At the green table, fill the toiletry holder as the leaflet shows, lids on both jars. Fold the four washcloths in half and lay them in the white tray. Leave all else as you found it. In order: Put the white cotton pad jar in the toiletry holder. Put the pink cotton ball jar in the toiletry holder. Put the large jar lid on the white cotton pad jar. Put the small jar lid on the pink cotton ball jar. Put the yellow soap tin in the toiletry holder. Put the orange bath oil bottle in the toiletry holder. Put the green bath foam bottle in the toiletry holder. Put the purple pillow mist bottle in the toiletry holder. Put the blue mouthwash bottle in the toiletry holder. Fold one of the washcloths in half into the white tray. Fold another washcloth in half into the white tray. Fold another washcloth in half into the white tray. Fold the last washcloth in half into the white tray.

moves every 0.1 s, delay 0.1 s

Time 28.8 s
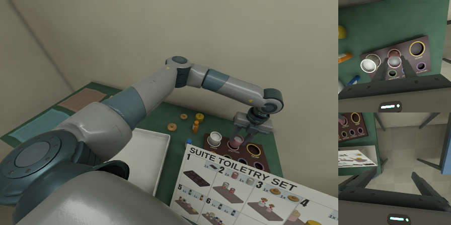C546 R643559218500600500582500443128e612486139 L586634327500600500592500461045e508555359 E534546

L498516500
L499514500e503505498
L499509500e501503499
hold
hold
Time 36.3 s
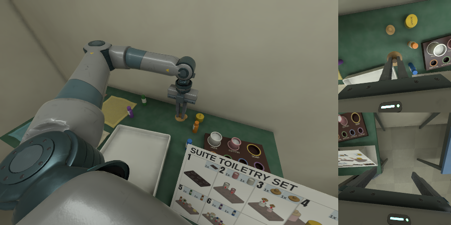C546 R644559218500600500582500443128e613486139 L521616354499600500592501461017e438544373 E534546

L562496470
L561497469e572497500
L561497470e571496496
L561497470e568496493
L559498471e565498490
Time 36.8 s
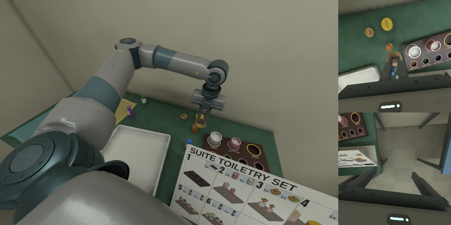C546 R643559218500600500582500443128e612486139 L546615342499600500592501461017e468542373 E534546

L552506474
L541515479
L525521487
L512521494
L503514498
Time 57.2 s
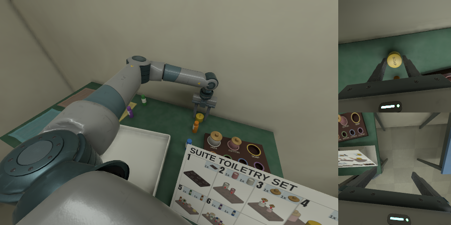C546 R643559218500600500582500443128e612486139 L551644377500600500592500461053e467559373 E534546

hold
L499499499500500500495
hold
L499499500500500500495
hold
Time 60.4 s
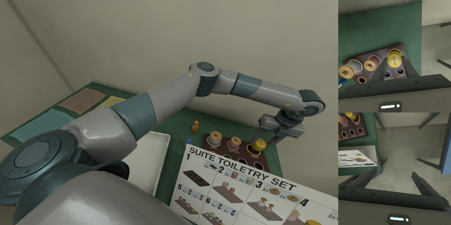C546 R643559218500600500582500443128e612486139 L610632321500600500592500461051e529554343 E534546

hold
hold
hold
hold
L498503499
L498507499
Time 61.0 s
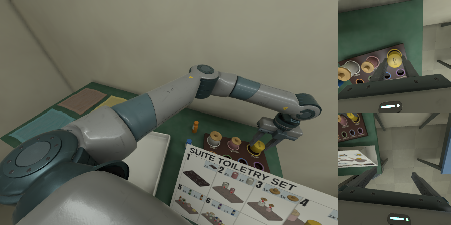C546 R643559218500600500582500443128e612486139 L610634321500600500592500461051e529556343 E534546

L498510499
L498511499
L498511500
L498512500
L499512500
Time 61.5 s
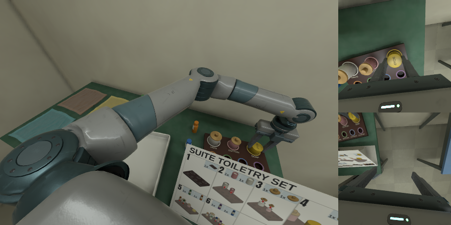C546 R643559218500600500582500443128e612486139 L610639321500600500592500461051e529559343 E534546

L499511500
L499507500
hold
hold
L499500500500500500515
hold
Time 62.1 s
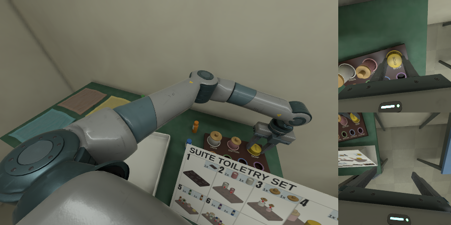C546 R643559218500600500582500443128e612486139 L610642321500600500592500461051e529560343 E534546

hold
L498499499
hold
hold
hold
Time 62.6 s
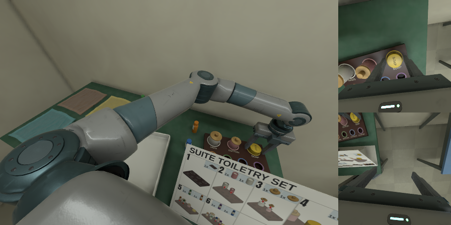C546 R643559218500600500582500443128e612486139 L610642320500600500592500461066e529561343 E534546

L499491500
L499482500
L499468500
L499457500
L497449500
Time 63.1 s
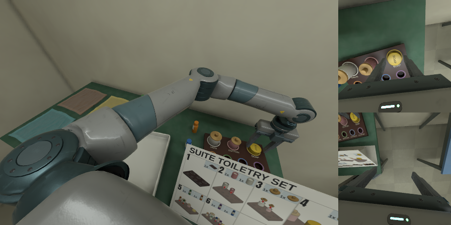C546 R643559218500600500582500443128e612486139 L610634321500600500592500461066e529556343 E534546

L493445502500501500497
L480452508500505500500
L465464515500509500496
L450478523500513500500
L442488527500515500497
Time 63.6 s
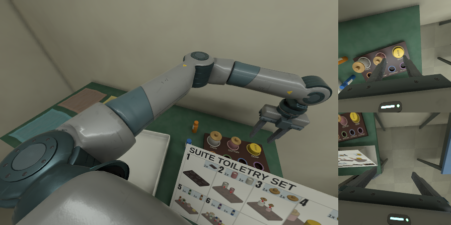C546 R643559219499600500582500443128e612486139 L602617325500600501589500454061e520545351 E534546

L438494528499516500500
L438497528499516501497
L437498528499516501500
L437498528500516501497
L437497528500516501500e441496524
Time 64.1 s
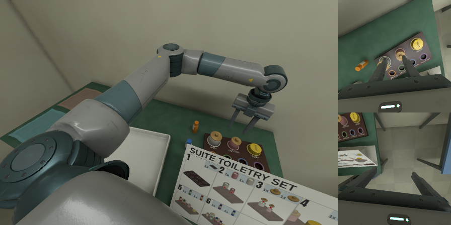C546 R643559218499600500582500443128e612486139 L577615336501600500576500435052e496545365 E534546

L437497528500517500497
L438497528500516501500
L438498528500516501500
L439499528500516501500
L441503527500515501497
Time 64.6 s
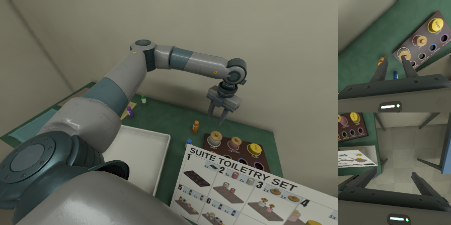C546 R643559218500600500582500443128e612486139 L553614348500600500559500420049e471544373 E534546

L453515521500512500500
L467529514500508500500
L482539507e484521502
L492541503500502501500e495520501
L497538500
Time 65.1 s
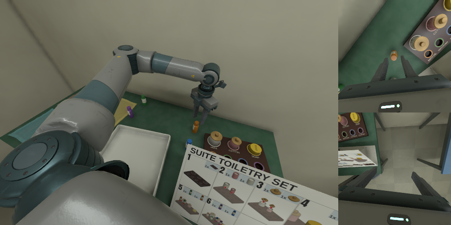C546 R643560218500600500582500443128e613487139 L540626354500600500550500413046e457551374 E534546

L499535500
L499529499
L499523500
L499515500
L499507500
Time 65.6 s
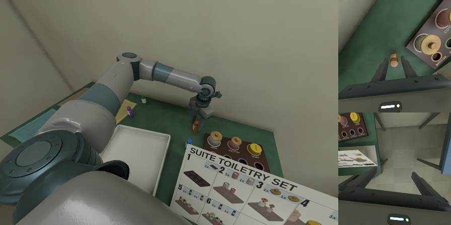C546 R643559218500600500582500443128e613486139 L540637354500600500549500413046e458557374 E534546

hold
L499500499500500499495
hold
L499499500500500500495
L499499500
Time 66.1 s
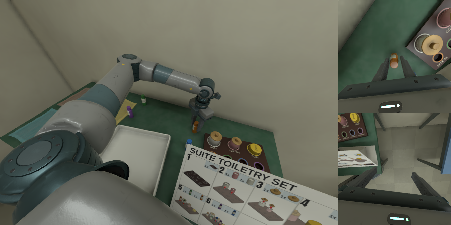C546 R643559218500600500582500443128e613486139 L540638354500600500549500413037e458557374 E534546

L499499500500500500495
hold
L499499499500500500495
hold
L499499500500500500495
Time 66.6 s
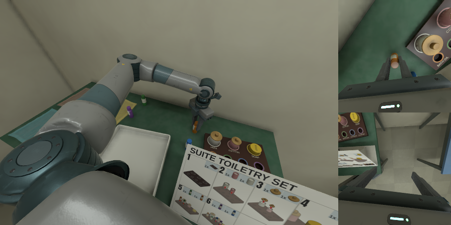C546 R643559218500600500582500443128e613486139 L540638354500600500549500413029e458557374 E534546

L499499500
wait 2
L499492499
L499483499
L499469499
L499457499
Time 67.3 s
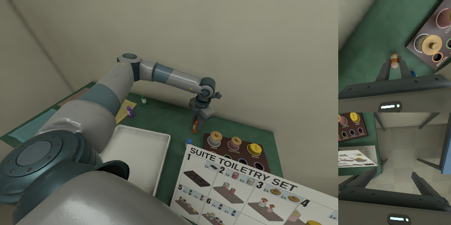C546 R643559218500600500582500443128e613486139 L540634354500600500549500413029e458555374 E534546

L500446498
L502440494e504466499
L506443481e512467498
L512452467e521469497
L518469452
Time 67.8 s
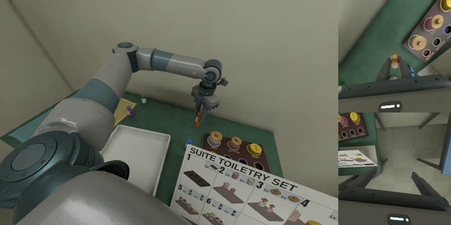C546 R643559218500600500582500443128e613486139 L541614351500600500549500413029e460543374 E534546

L521482444
L523492439
L523496438
L522499440
L520503444
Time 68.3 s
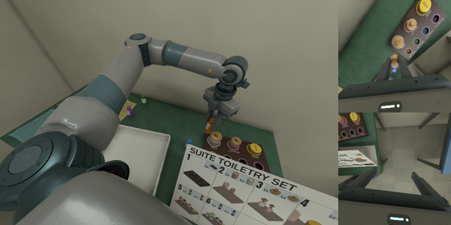C546 R643559218500600500582500443128e612486139 L551608326500600501549501413029e479538371 E534546

L515514456e539506489
L510526470e527514493
L504536484e515520497
L501539493e507526500
L499535498e503526501
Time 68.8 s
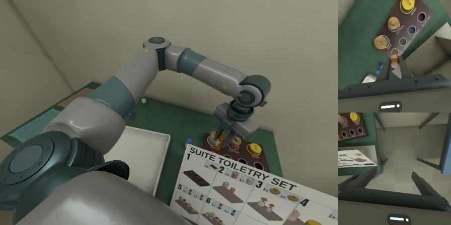C546 R643559218500600500582500443128e612486139 L556616314500600500549500413029e490543368 E534546

L499529500e501521501
L499521500
L499515500
L499508499
hold
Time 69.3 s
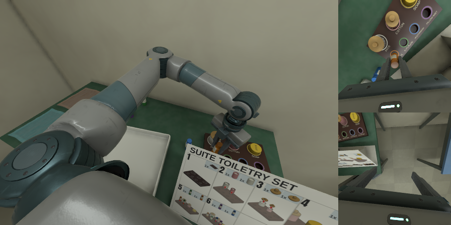C546 R643559218500600500582500443128e612486139 L556626314500600500549500413029e491549368 E534546

hold
hold
L498502500
L497506500
L497510500
L497512500
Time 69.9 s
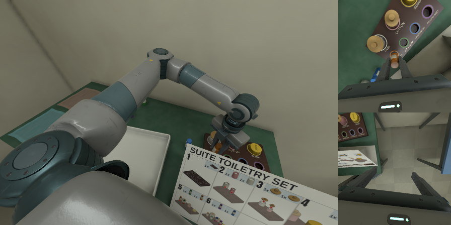C546 R643559218500600500582500443128e612486139 L555628314500600500549500413029e491551368 E534546

L498513500
L498514500
L499514500
L499513500
hold
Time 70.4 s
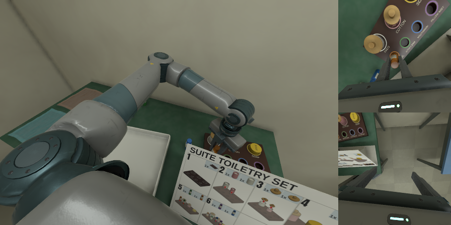C546 R643559218500600500582500443128e612486139 L555634314500600500549500413029e491555368 E534546

hold
hold
L499501500500500500515
hold
hold
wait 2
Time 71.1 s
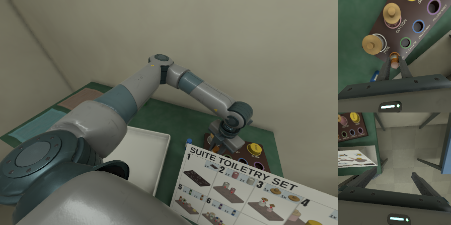C546 R643559218500600500582500443128e612486139 L555636314500600500549500413031e491556368 E534546

hold
hold
hold
L499491499
L499482500
L499469500
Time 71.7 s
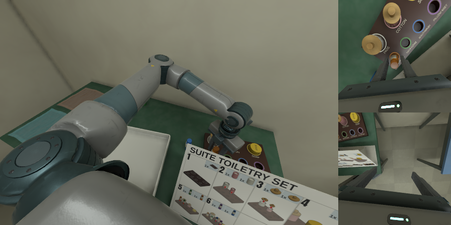C546 R643559218500600500582500443128e612486139 L555635314500600500549500413044e491555368 E534546

L498458500
L497449501
L493446504500499500500
L483452515500497500500e476469506
L472463527500495500500e460475510
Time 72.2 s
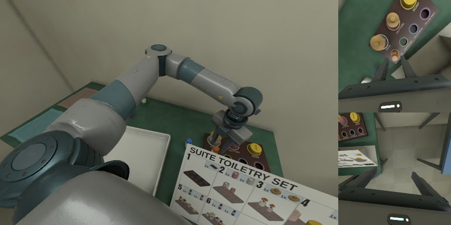C546 R643559218500600500582500443128e612486139 L554617315500600500550500413044e488543369 E534546

L461479538500493500500e446487513
L455491543500492500500e438496513
L452497546500491500500e434503511
L451500547500491500500e431504508
L452501547500491500500e432503504
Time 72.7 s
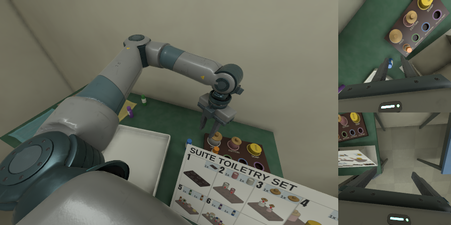C546 R643559218500600500582500443128e613486139 L539611330500600500558500419044e463540373 E534546

L451501547500491500500
L452501547500491500500
L451501547500491501500
L451502547500492501500
L451502547501492501500
